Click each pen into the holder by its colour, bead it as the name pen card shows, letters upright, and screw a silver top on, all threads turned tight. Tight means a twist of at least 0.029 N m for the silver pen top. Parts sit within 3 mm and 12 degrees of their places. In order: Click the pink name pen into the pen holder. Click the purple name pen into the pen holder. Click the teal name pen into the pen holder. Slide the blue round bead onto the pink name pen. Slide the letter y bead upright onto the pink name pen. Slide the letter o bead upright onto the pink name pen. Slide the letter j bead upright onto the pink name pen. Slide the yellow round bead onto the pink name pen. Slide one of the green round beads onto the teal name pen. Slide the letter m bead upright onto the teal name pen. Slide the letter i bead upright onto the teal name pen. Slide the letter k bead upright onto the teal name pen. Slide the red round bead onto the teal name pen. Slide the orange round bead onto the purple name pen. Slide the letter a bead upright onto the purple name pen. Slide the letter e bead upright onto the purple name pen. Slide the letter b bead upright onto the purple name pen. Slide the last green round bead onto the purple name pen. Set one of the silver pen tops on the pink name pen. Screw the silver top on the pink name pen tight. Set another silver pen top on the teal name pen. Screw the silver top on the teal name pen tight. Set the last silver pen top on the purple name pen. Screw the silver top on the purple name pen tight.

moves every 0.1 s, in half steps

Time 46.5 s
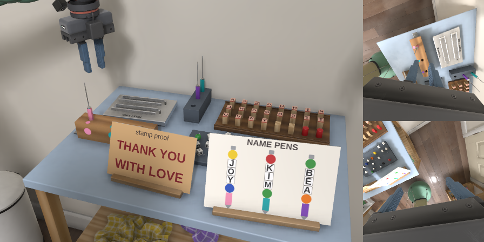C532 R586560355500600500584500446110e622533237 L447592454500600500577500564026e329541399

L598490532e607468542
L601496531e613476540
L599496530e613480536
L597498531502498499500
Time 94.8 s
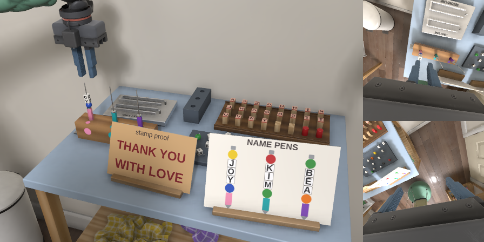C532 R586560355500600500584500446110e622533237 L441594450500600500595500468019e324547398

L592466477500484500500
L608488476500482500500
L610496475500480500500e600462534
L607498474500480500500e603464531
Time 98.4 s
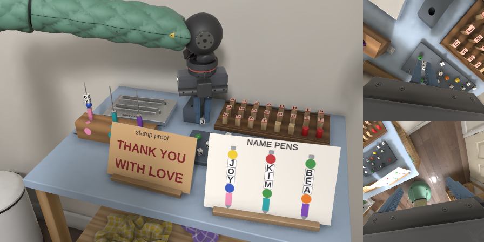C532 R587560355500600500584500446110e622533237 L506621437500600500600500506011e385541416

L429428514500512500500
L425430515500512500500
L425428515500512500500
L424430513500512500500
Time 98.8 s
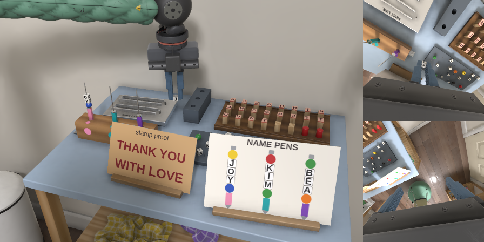C532 R587560355500600500584500446110e622533237 L490605440501600500600499497011e369537413

L424428513501514502500e444490485
L422436514501514502500e448492484
L418446515498514501500e442500484
L410466516498516501500e435514484
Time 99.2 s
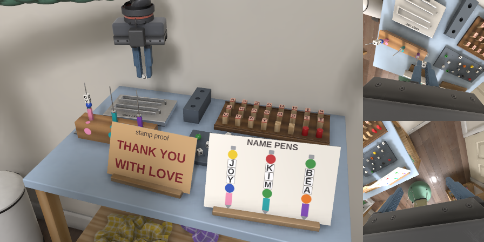C532 R586560355500600500584500446110e622533237 L475594443500600500599500487011e352535408

L403484518501516502500e431524483
L399496519501516502500e430530481
L398498518500518500500e432532479
L402498516500518500500e435530478
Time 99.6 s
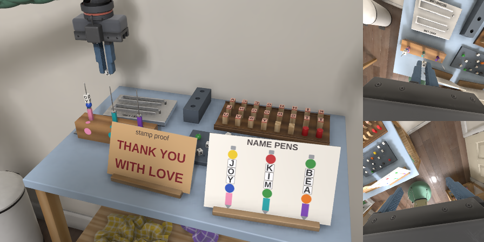C532 R586560355500600500584500446110e622533237 L453592447500600500597500474011e334541402

L410498516500516500500
L432502510501512502500
L456506507501506502500
L482502502
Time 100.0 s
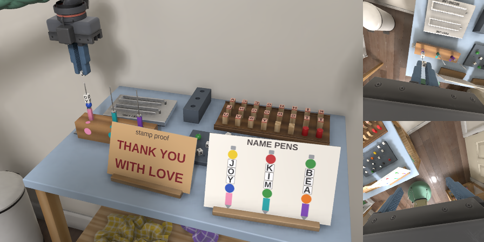C532 R586560355500600500584500446110e622533237 L437594450500600500594500466011e322547397

hold
hold
hold
L501510496500502500500
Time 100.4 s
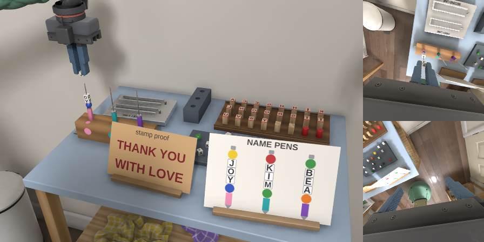C532 R586560355500600500584500446110e622533237 L437594450500600500594500466011e322548397

L501524496
L501524496
L501516497
L501520497
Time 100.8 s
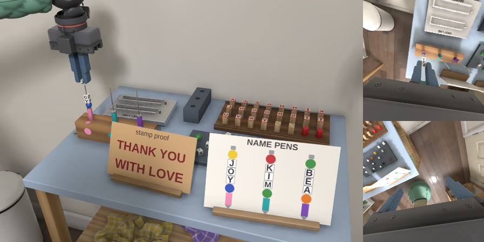C532 R586560356500600500584500446110e622533237 L437600450500600500594500465011e321550397

L501526496e511502507
L501526496
L501520497
L499514498
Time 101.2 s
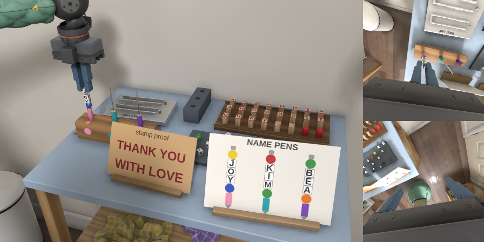C532 R586560355500600500584500446110e622533237 L437606450500600500594500465011e321551397

L499506498
L501500497
hold
hold
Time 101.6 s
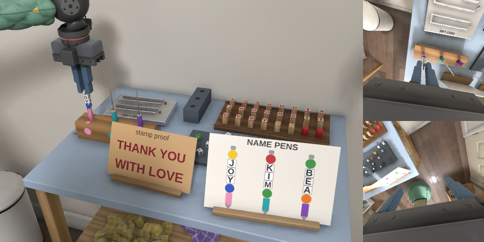C532 R586560355500600500584500446110e622533237 L437606450500600500594500465011e321551397

hold
L499498498500500500511
hold
hold
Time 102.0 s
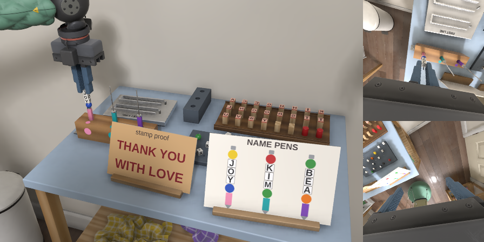C532 R586560355500600500584500446110e622533237 L437606450500600500594500465013e321551397

hold
hold
hold
L501486496
L501468496
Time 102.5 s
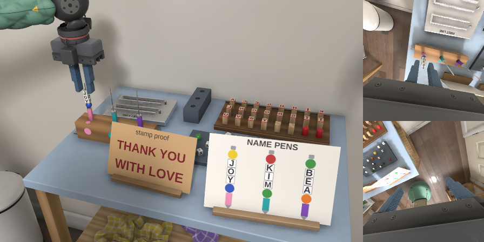C532 R586560356500600500584500446110e622533237 L437605450500600500594500465022e321551397

L517450494500502500500
L542436488500506500500e546462518
L571444480500510500500e566456526
L592470473500512500500e581462534
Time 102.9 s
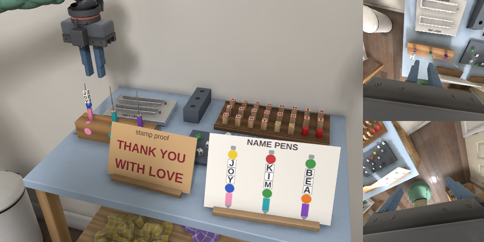C532 R586560355500600500584500446110e622533237 L448594447500600500592500460022e328545400

L602490472500514500500e591470537
L607496472500514500500e599472536
L606502470500514500500e600478534
L606504470502514499500e601482531
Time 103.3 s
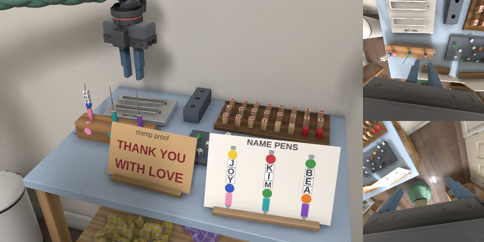C532 R586560356500600500584500446110e622533237 L471594442499600500587500450022e347538407

L600512472501514497500e598488528
L600528471499514498500e603498529
L597540474500514500500e602506527
L593544475500514500500e603512524
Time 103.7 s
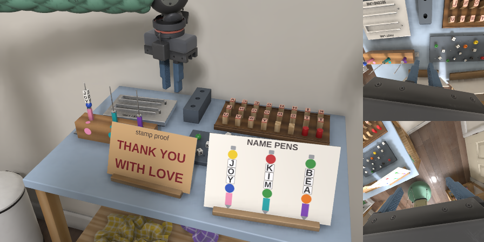C532 R587560355500600500584500446110e622533237 L494602436499600500581500441022e367536412

L595544474501514497500e602516520
L593544475501514497500e603520518
L594544472500514500500e606522515
L593544475500512500500e609524512
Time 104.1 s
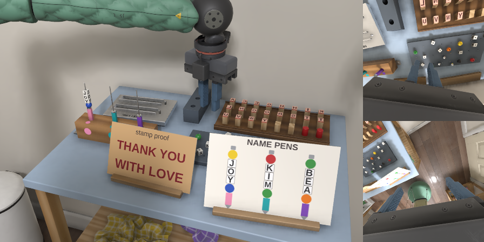C532 R587560355500600500584500446110e622533237 L515612431499600500574500433022e387538416

L593546475501512497500e608528508
L591544476501514497500e605532505
L591546476500514500500e610536501
L587544477500512500500e604538496
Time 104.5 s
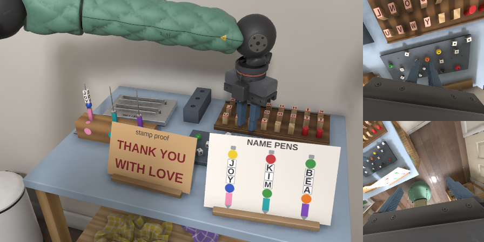C532 R587560355500600500584500446110e622533237 L536623426499600500567500426022e409543416

L571540480501510497500e587538496
L548534486501506497500e562532496
L523518494501504497500
L508508497
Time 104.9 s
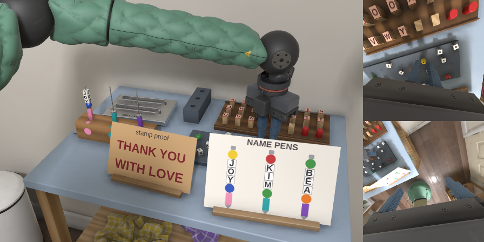C532 R587560355500600500584500446110e622533237 L546630424500600500564500423022e421547416

hold
hold
hold
hold
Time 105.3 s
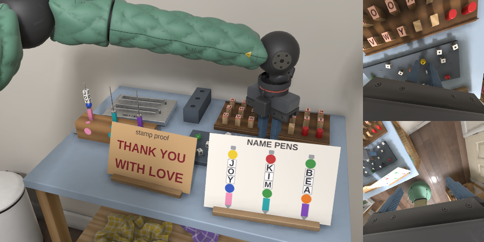C532 R587560355500600500584500446110e622533237 L546630424500600500564500423022e421548416

L496496499
L494496502
hold
L496498501
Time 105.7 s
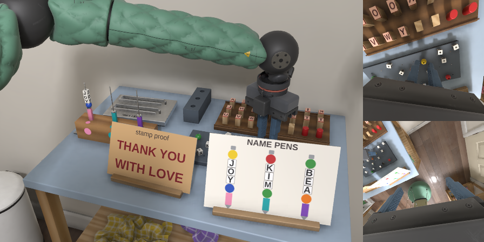C532 R587560355500600500584500446110e622533237 L546630424500600500564500423022e421548416

hold
hold
L497506499
L497516499
L499522498
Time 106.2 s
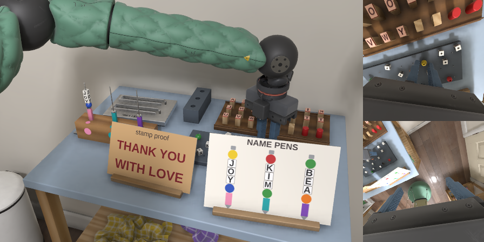C532 R587560355500600500584500446110e622533237 L545632424500600500564500423022e421549416

L499518498
L497510499
hold
hold
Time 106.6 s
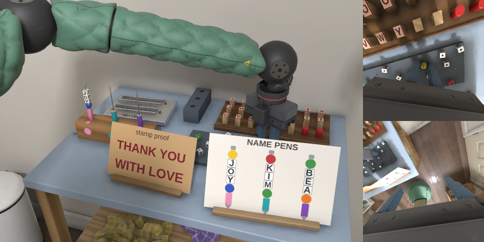C532 R587560355500600500584500446110e622533237 L546635424500600500564500423022e422551416

L497496499500500500478
hold
hold
hold
L496488499
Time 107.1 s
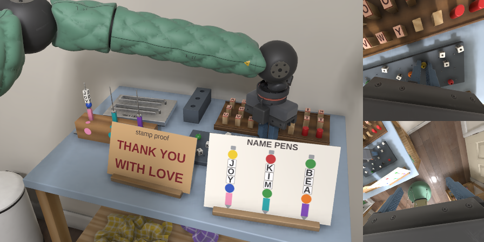C532 R587560355500600500584500446110e622533237 L546635424500600500564500423014e422550416

L494472500
L479452505
L451436510
L427436516e442476505
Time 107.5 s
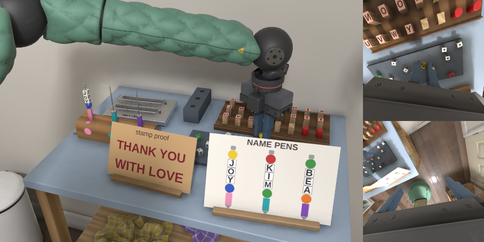C532 R587560355500600500584500446110e622533237 L541626425500600500564500423014e415546416

L410444522e430478505
L406452523e425488504
L405452524e423494503
L406452523e422494499
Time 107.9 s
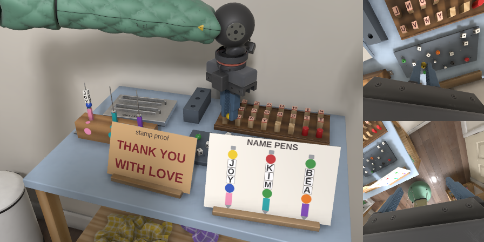C532 R587560355500600500584500446110e622533237 L521615430500600500564500423014e395541417

L404452522e423494497
L404452522e422496495
L404452522e423498492
L406454521e429500490
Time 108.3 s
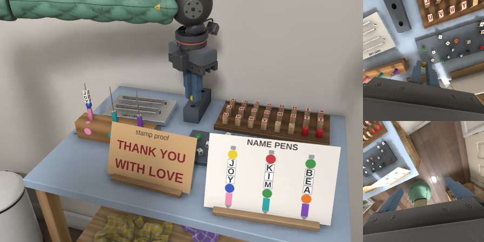C532 R587560355500600500584500446110e622533237 L500605435500600500564500423014e375538414

L406454523e428502488
L406454523e430504486
L404456522e429506484
L404466522e431512483
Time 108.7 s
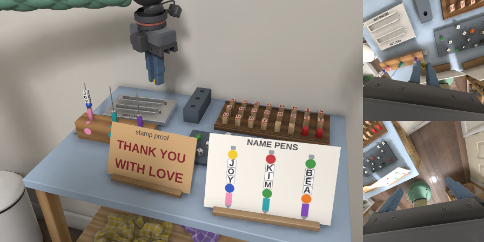C532 R586560355500600500584500446110e622533237 L479595440500600500564500423014e355538410

L398478524e428520482
L398490524e430522479
L398494524
L400498523
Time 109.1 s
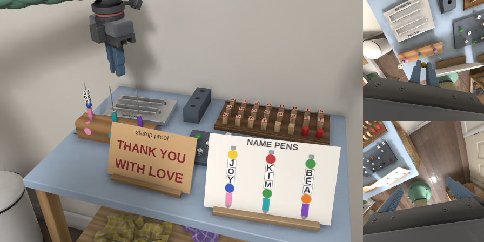C532 R586560355500600500584500446110e622533237 L459592445501600500564500423014e336543404

L400500523
L413500519e451524479
L439504512e470516487
L468502506e490508497
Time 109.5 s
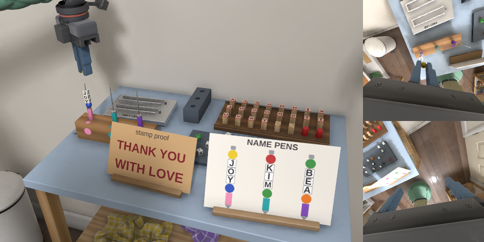C532 R586560355500600500584500446110e622533237 L439593450501600500564500423014e323549398

L490500501
L499498498
hold
hold
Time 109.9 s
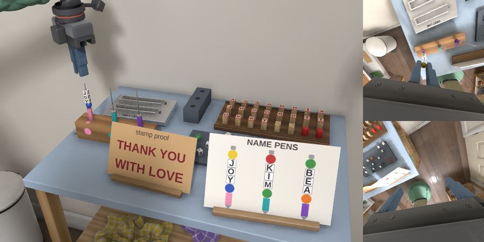C532 R586560356500600500584500446110e622533237 L436594450500600500564500423014e321550397

hold
hold
L504496494
hold
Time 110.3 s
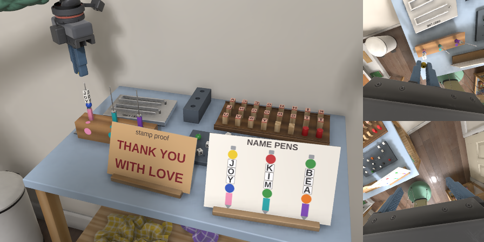C532 R586560356500600500584500446110e622533237 L436594450500600500564500423014e321550397

hold
hold
L501510497
L501524497
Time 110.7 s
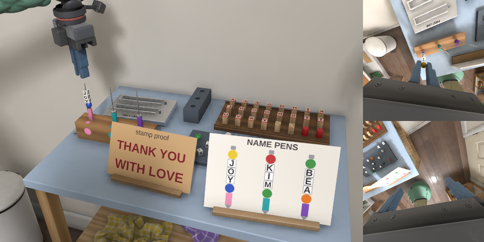C532 R586560355500600500584500446110e622533237 L437595450500600500564500423014e322550397

L501524497
L501518497
L501518496
L501520496
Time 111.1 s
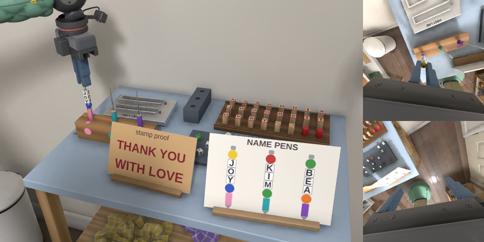C532 R586560356500600500584500446110e622533237 L437601450500600500564500423014e321552398

L499516498
L499508498
L501502497
hold
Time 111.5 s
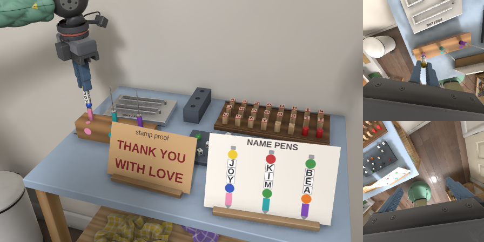C532 R586560355500600500584500446110e622533237 L437604450500600500564500423014e321553398

hold
hold
L499498496500500500510
L499498496500500500509
hold
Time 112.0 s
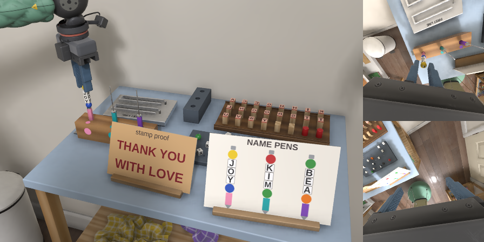C532 R586560355500600500584500446110e622533237 L437604450500600500564500423024e321553398

L501496497
L501492497
L503478497
L509462495500498500500e522478507
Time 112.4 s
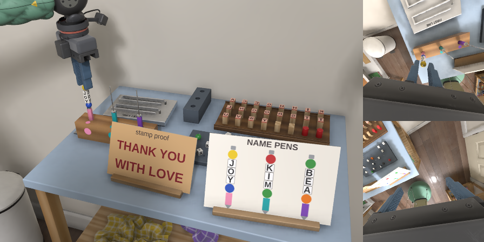C532 R586560356500600500584500446110e622533237 L437603450500600500564500423023e321553398

L537454490500492500500
L569456481500484500500
L592474477500480500500
L600490477500478500500e593464536
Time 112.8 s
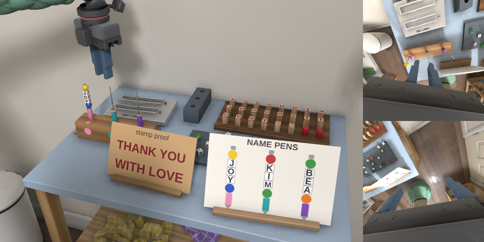C532 R586560355500600500584500446110e622533237 L453595447500600500573500432023e332546402

L604498475500478500500e598464534
L603500474500478500500e600474534
L595520476500478500500e595486531
L588540479502480499500e590496529
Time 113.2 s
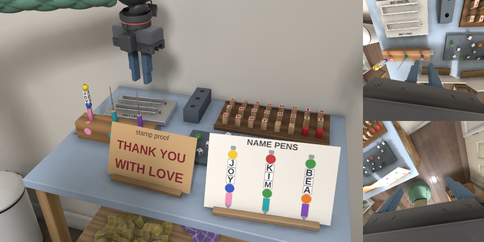C532 R586560355500600500584500446110e622533237 L475598442499600500584500445023e351539409

L580558479502482499500e583508527
L572568482499484498500e580516526
L570572483499484498500e582520525
L570572483500484500500e582522523
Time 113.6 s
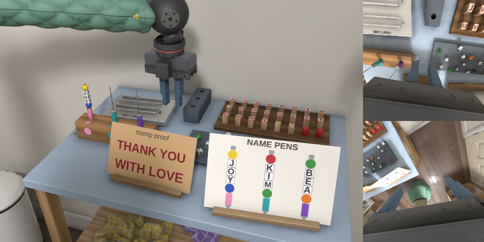C532 R587560355500600500584500446110e622533237 L490612439500600500589500455023e367541414

L568572481502486499500e583524521
L563570485501486497500
L547554488499490498500
L528538490500494500500
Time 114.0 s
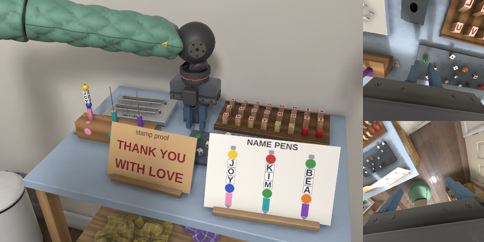C532 R587560355500600500584500446110e622533237 L505628436499600499594500465023e381545417

L511516496
hold
hold
hold
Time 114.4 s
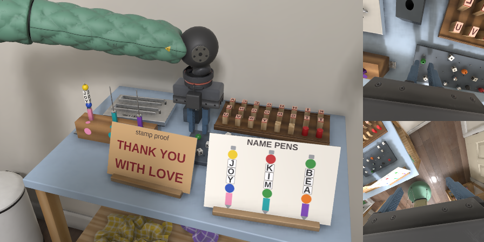C532 R587560355500600500584500446110e622533237 L506630436499600500594500465023e383546418

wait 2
L496498499
hold
L496498501
hold
